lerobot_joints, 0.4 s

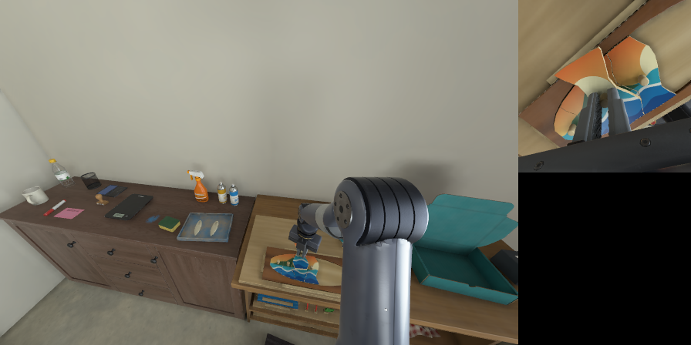R joints -11 37 94 0 49 32, 482 81 81, 0 1 -100, -38 -93 0, 11. Torso joints 534. Base. Camera 29 171 732, 84 16 -52, 19 -98 0
{"j1.pos": -10.6, "j2.pos": 36.9, "j3.pos": 94.1, "j4.pos": 0.4, "j5.pos": 49.0, "j6.pos": 32.5, "grip.pos": 10, "t1.pos": 533.5, "forward.pos": 0.0, "left.pos": 0.0, "turn_left.pos": 0.0}

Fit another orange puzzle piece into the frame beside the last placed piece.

{"j1.pos": 0.7, "j2.pos": 34.9, "j3.pos": 100.0, "j4.pos": 0.2, "j5.pos": 45.6, "j6.pos": 20.3, "grip.pos": 0, "t1.pos": 533.5, "forward.pos": -0.1, "left.pos": 0.1, "turn_left.pos": 0.0}
